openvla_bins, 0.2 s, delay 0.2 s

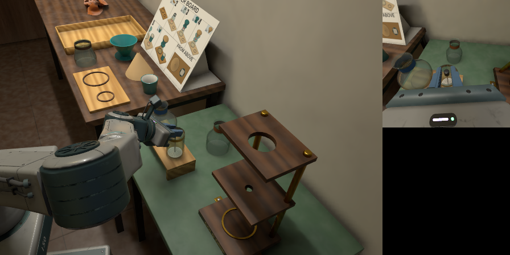R -49 9 929, 58 3 81, 70 50 -52, 22. Base. Camera 1507, 5 -74 -67

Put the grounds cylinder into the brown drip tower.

127 124 123 128 128 128 62 128 128 128
